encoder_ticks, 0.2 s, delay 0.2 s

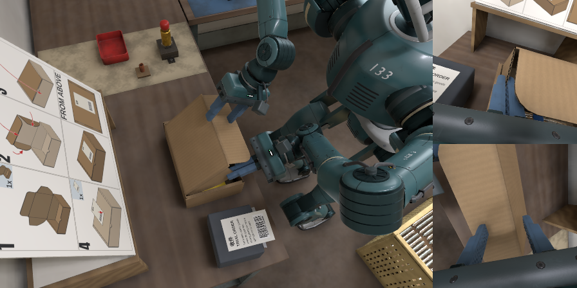R joints 136 13 -120 114 -85 61 7, 444 -21 943, 50 -1 -86, 86 -3 50, 55. L joints 112 17 -136 136 -164 97 139, 459 102 876, 96 1 -28, 2 -100 3, 2. Torso joints 263. Base. Camera 622 376 1591, -19 -44 -88, -94 33 4
3598,2197,685,3342,1081,2738,2124,55,3323,2246,503,3593,180,3151,3630,2,263,0,0,2048

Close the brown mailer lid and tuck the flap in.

3598,2199,689,3344,1086,2742,2122,55,3326,2248,507,3593,187,3149,3628,0,263,0,0,2048
